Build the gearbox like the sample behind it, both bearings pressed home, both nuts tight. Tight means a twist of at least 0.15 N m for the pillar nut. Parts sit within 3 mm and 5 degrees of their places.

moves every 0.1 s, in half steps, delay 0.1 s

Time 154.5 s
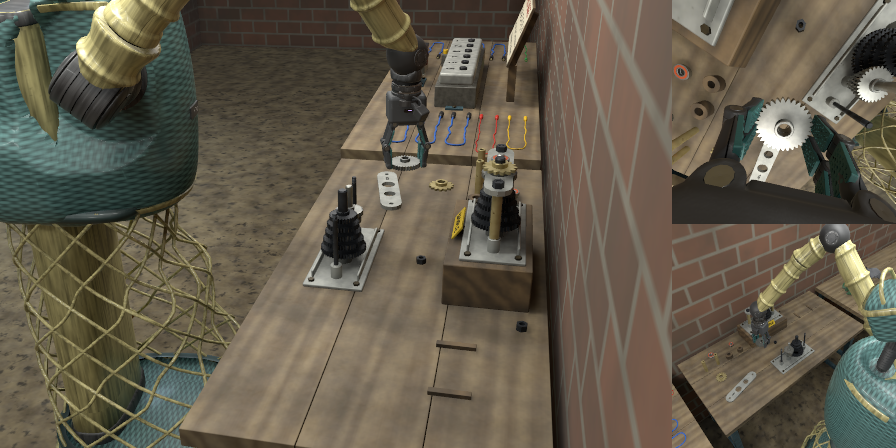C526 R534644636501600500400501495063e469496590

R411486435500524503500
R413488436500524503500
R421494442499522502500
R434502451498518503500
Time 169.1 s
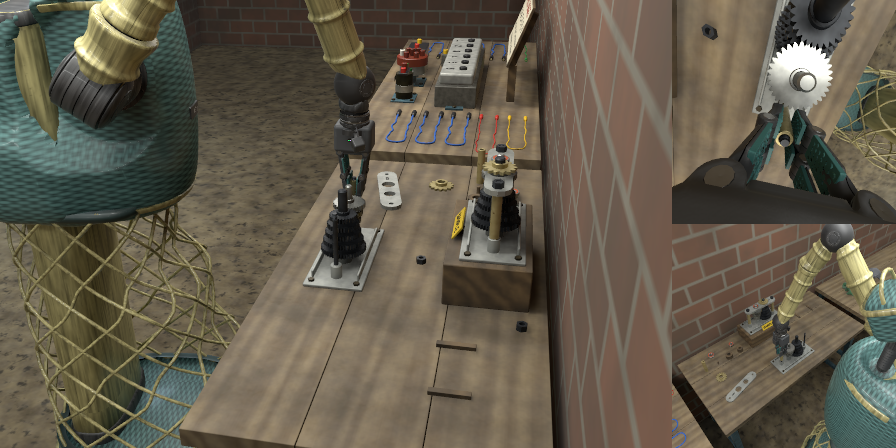C526 R508659628500600500403500523014e465493600

R501508498
R501504498
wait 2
R500500500
hold
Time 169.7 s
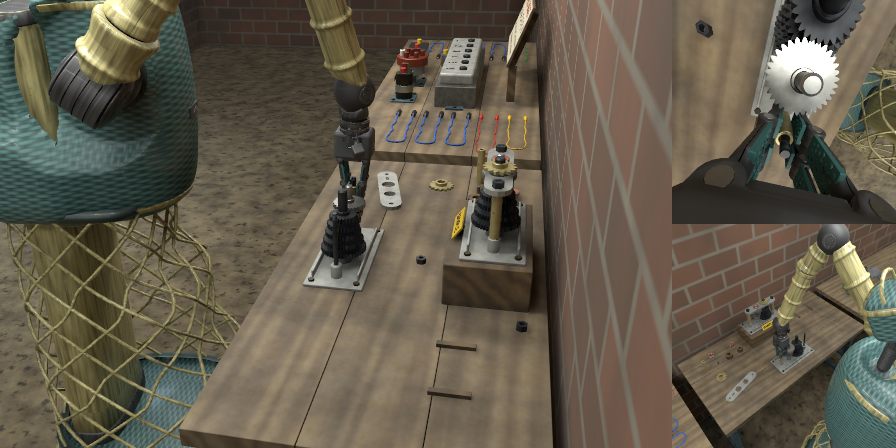C526 R508661628500600500403500523014e467494602

hold
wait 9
R500500500500500500514
hold
hold
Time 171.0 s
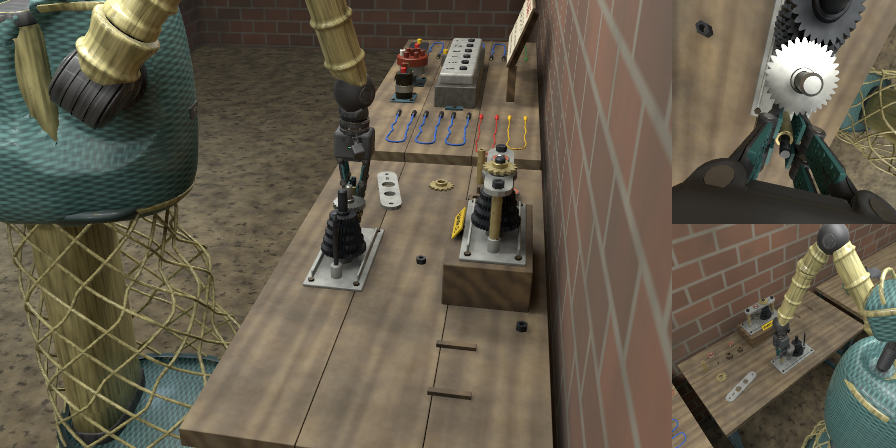C526 R508661628500600500403500523014e467494602

hold
hold
R500492500
R501480498
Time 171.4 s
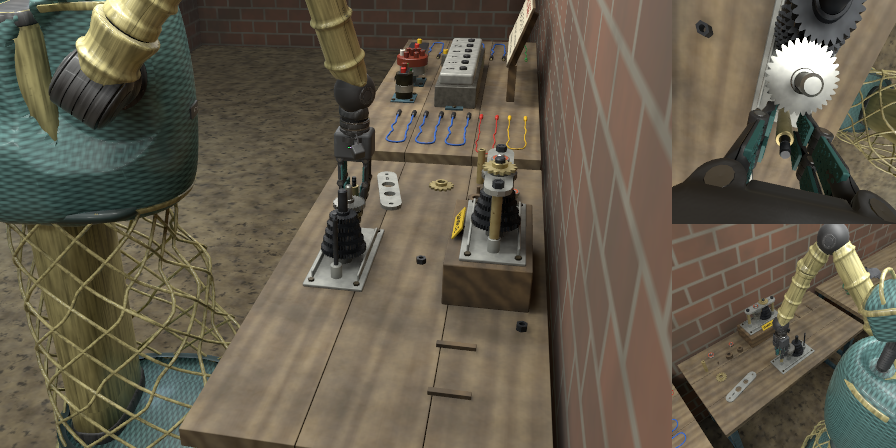C526 R508661628500600500403500523028e467494602

R503454500
R503428502500502500511
R507410507
R515402513500500500500
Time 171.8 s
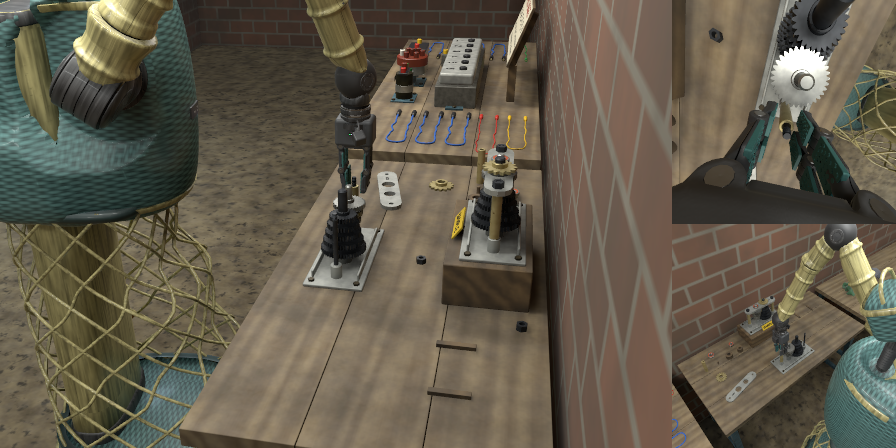C526 R508652628500600500403500523031e460489597

R529418525
R542444537
R558480553
R570508564
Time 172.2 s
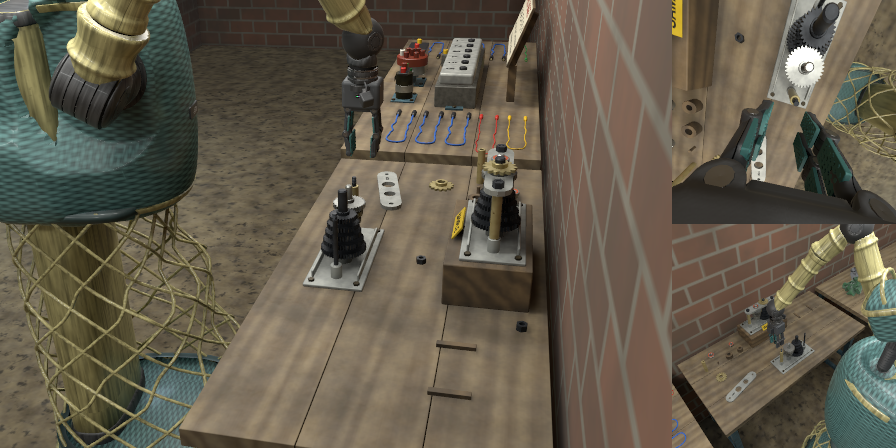C526 R512635632500600500403500523039e451483593

R576522569
R578524570
R577522572
R577522572
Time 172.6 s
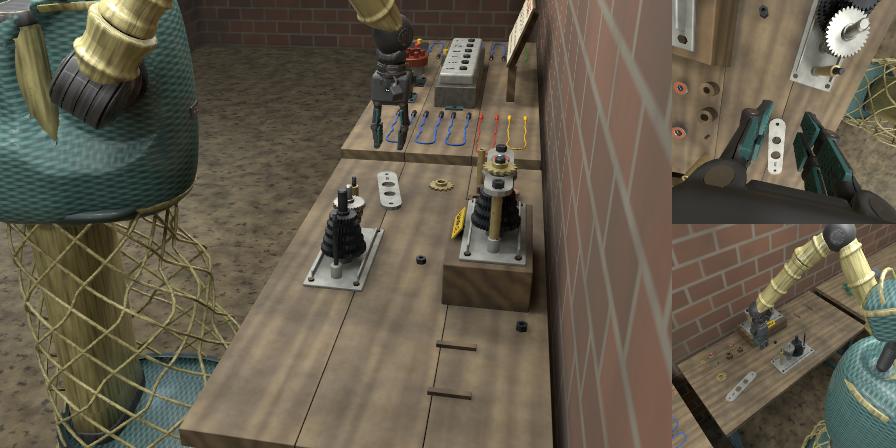C526 R530637648499600500403500523039e463491603

R580524571
R580524571
R578524570
R578524570
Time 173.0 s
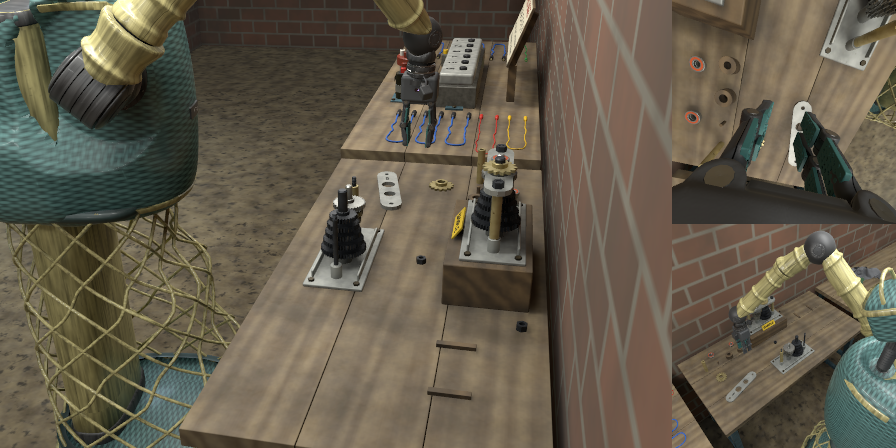C526 R548642664499600500403499523039e475503614

R580524571
R578524570
R578524570
R578524570
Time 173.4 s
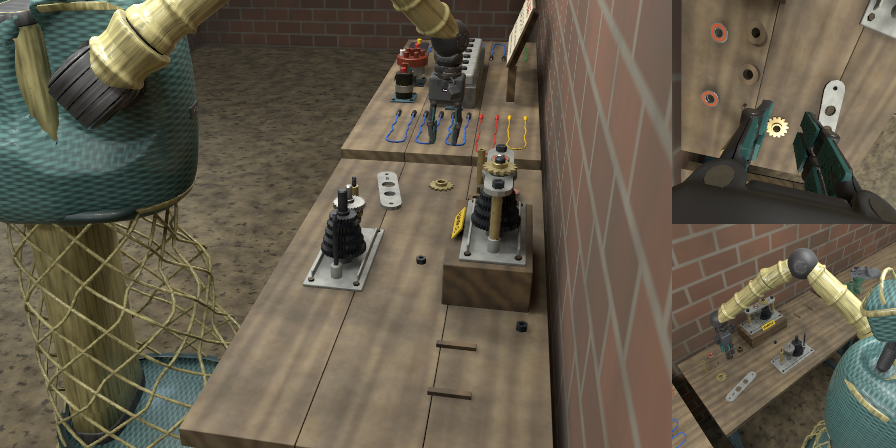C526 R565647679499600500403499523039e486518624

R578526570e543592543
R577528567e547604531
R570530560e544608521
R560532550500502497500e534602524
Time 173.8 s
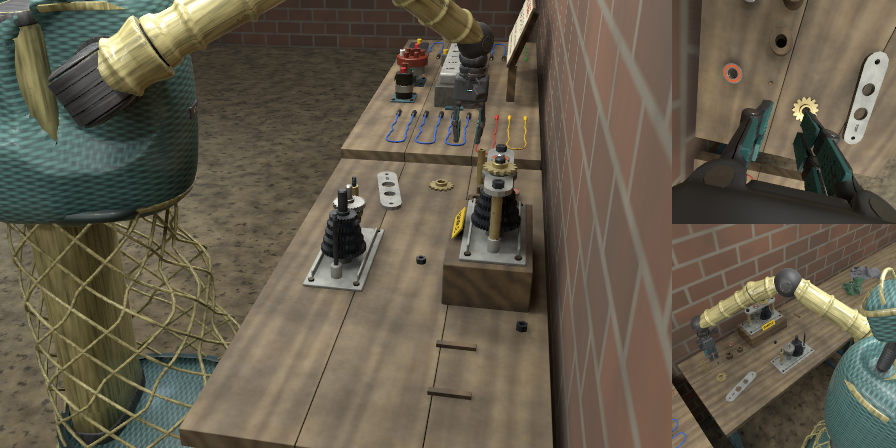C526 R580651693499600500403499523039e496539634

R540528533
R522522521
R509512509501500498500
hold
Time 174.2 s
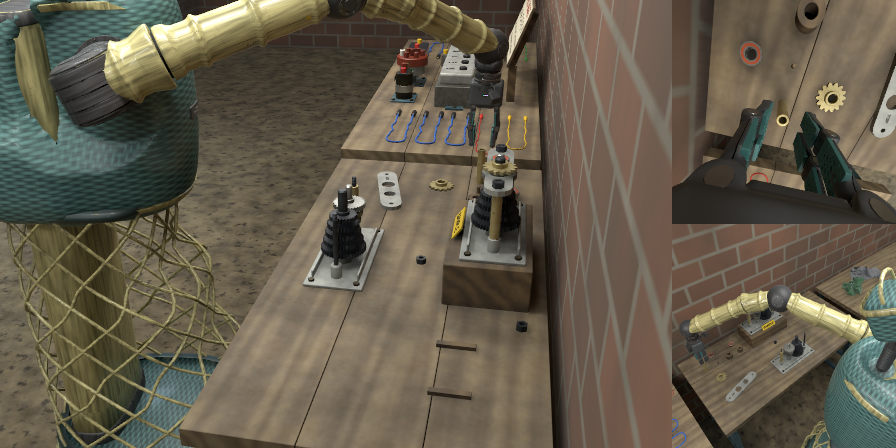C526 R591657703499600499403500523039e501556639

hold
hold
R500504500
R499512502
